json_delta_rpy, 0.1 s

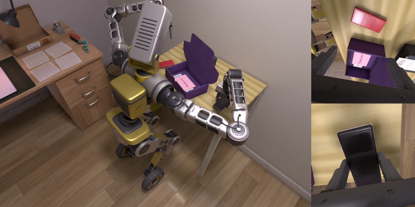R 327 -320 71, 1 4 -100, 11 -99 -3, 55. L 361 203 203, -10 -36 -93, 97 -24 -1, 99. Base. Camera -413 -624 940, 41 48 -77, 76 -65 -1

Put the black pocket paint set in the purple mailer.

{"right": {"position": {"x": -15.1, "y": 12.6, "z": 9.7}, "rotation": {"roll": 0.1, "pitch": 0.3, "yaw": 4.5}, "grip": 0.43}}
